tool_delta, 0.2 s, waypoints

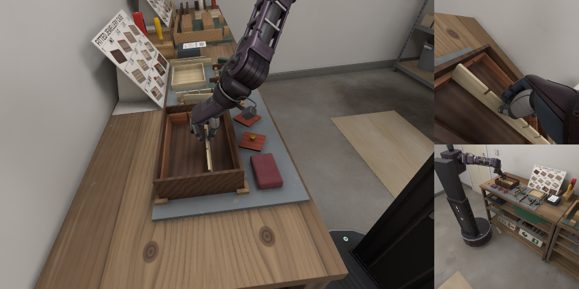R -54 369 429, -4 99 12, -100 -3 -5, 1, tips 12 33 105, 20 46 105, 6 47 105, -8 35 49, -18 34 45. Base. Camera 1319, -5 68 73, 100 7 0

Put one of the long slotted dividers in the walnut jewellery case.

R500501502496502499499t501508498i499496499m499497498r500500500l500500500 B500500500
